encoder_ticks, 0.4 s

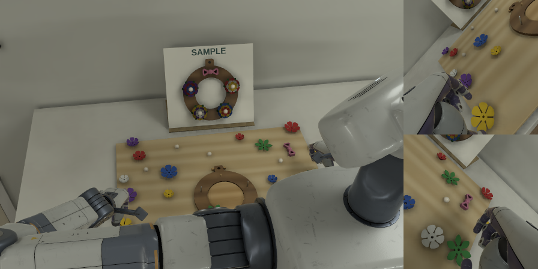R joints 60 57 -89 123 -154 64 -106, 479 -189 50, 0 0 -100, 99 11 0, 29, tips 16 17 107, 16 77 107, 6 44 75, -9 40 66, -22 39 59. L joints 25 97 -66 122 42 -19 42, 385 402 52, 0 0 -100, -96 28 0, 37, tips 15 -11 125, 15 -83 126, 6 -44 74, -10 -40 66, -22 -39 60. Torso joints 768. Base. Camera -257 317 1006, 69 -13 -71, -16 -99 3
2725,2694,1035,3444,296,2781,846,29,16,17,107,16,77,107,6,44,75,-9,40,66,-22,39,59,2337,3156,1299,3435,2527,1834,2523,37,15,-11,125,15,-83,126,6,-44,74,-10,-40,66,-22,-39,60,768,0,0,2048

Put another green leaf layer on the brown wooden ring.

2713,2688,1030,3430,279,2771,851,29,16,17,107,16,77,107,6,44,75,-10,40,66,-22,39,60,2336,3156,1299,3434,2529,1833,2521,37,15,-11,125,15,-83,126,6,-44,75,-10,-40,66,-21,-39,59,768,0,0,2048
